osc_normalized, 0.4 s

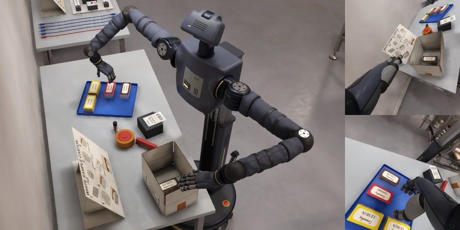R 228 -636 180, 9 -25 -96, -67 70 -25, 58, tips 15 10 125, 21 83 126, 4 83 126, -12 83 121, -28 85 109. L 401 391 341, 0 -1 -100, -50 87 0, 30, tips 55 -104 74, 27 -144 97, 4 -153 102, -17 -144 98, -40 -122 85. Base. Camera 1077 950 1648, -46 -53 -71, -76 65 2

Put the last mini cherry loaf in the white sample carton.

[-0.299, -0.203, -0.311, -0.019, -0.018, 0.141, -0.21, 0.000, 0.000, 0.000, 0.000, 0.000, 0.000, 0.000, 0.000, 0.000, 0.000, 0.000, 0.000, 0.000, 0.000, 0.000, 0.000, 0.000, 0.000, 0.000, 0.000, 0.000, 0.38, 0.000, 0.000, 0.000, 0.000, 0.000, 0.000, 0.000, 0.000, 0.000, 0.000, 0.000, 0.000, 0.000, 0.000, 0.000, 0.000, 0.000, 0.000]
